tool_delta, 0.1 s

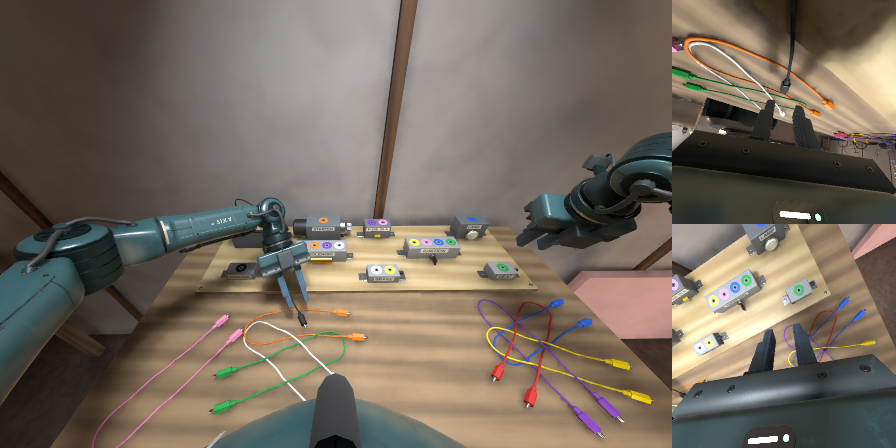R 383 295 321, 11 91 41, 97 0 -26, 26. L -89 452 299, 32 73 -61, 88 0 47, 26. Base. Head 0 38. Camera 509, 0 62 79, 100 0 0

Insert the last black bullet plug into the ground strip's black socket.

R500500500 L505500515500497499500
